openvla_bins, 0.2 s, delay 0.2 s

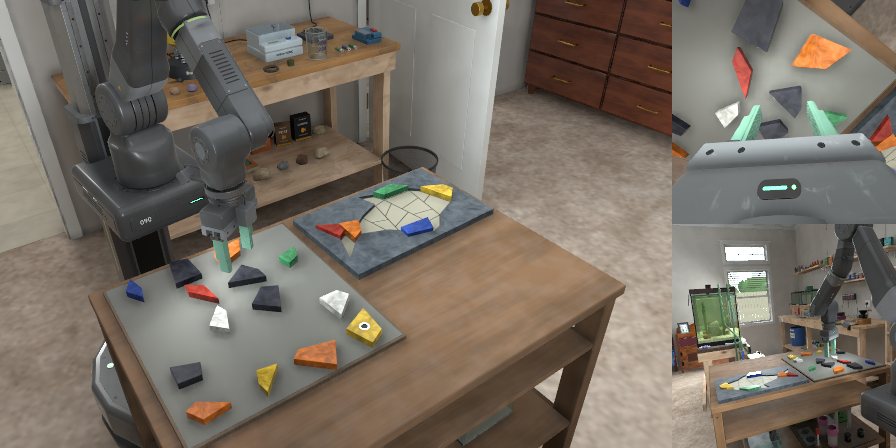R -182 54 1075, 4 82 56, 40 -53 75, 65. Base. Camera 719, -3 -83 -56

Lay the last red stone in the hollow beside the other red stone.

116 137 124 127 137 134 150 128 128 128
